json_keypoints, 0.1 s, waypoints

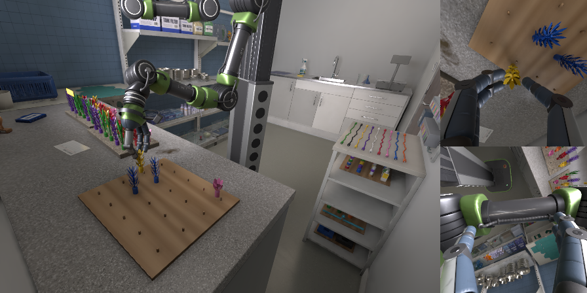R 258 -222 1550, 0 0 -100, 100 0 0, 126, tips 0 -75 146, 12 74 147, -12 74 147. L 538 389 1001, 0 0 -100, 53 85 0, 28, tips 0 23 145, 12 -22 146, -12 -22 147. Base. Camera 558 1020 1324, -40 -80 -45, -91 41 6
{"right": {"points": [258.0, -222.0, 1669.9, 184.7, -222.1, 1550.1, 330.8, -222.1, 1549.8], "thumb": [0.0, -74.8, 145.6], "index": [11.5, 73.6, 146.7], "middle": [-11.5, 73.6, 146.7]}, "left": {"points": [537.5, 389.3, 1121.0, 550.3, 409.7, 1001.0, 525.0, 369.0, 1001.0], "thumb": [0.0, 22.9, 145.2], "index": [11.5, -22.0, 146.4], "middle": [-11.5, -22.2, 146.7]}, "base": [0.0, 0.0, 0.000]}

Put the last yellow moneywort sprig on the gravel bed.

{"right": {"points": [258.0, -221.7, 1669.9, 184.8, -221.7, 1550.0, 330.9, -221.7, 1549.8]}, "left": {"points": [537.4, 389.1, 1112.2, 548.6, 406.5, 992.2, 527.1, 372.0, 992.1], "thumb": [0.0, 18.9, 145.2], "index": [11.5, -17.0, 146.4], "middle": [-11.5, -17.2, 146.7]}, "base": [0.3, 0.0, -0.001]}
